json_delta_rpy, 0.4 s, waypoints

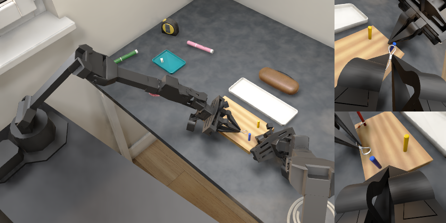R 503 -115 28, 26 71 -66, 94 -33 2, 0. L 478 -47 57, 26 -77 -58, -91 -39 11, 5. Camera -187 -449 1100, 44 47 -77, 63 -77 -11

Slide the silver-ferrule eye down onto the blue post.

{"right": {"position": {"x": -0.1, "y": 0.0, "z": 0.0}, "rotation": {"roll": -0.1, "pitch": 0.0, "yaw": 0.1}}, "left": {"position": {"x": -0.3, "y": 16.7, "z": -11.9}, "rotation": {"roll": 5.5, "pitch": -0.3, "yaw": 0.8}, "grip": 0.00}}
